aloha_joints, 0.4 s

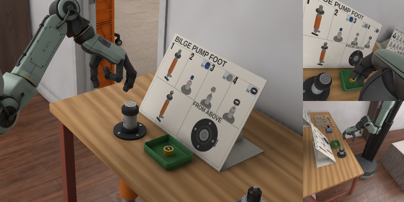R joints 12 5 123 -35 -106 47, 486 -192 207, 0 -2 -100, 25 -97 2, 72, tips 19 11 149, 31 102 150, 8 102 150, -13 48 80. Torso joints 779. Base. Camera -750 -735 918, 82 28 -50, 33 -94 3
[0.205, 0.089, 2.155, -0.616, -1.857, 0.820, 0.63, 0.019, 0.011, 0.149, 0.031, 0.102, 0.150, 0.008, 0.102, 0.150, -0.013, 0.048, 0.080, 0.779, 0.000, 0.000, 0.000]

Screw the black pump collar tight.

done
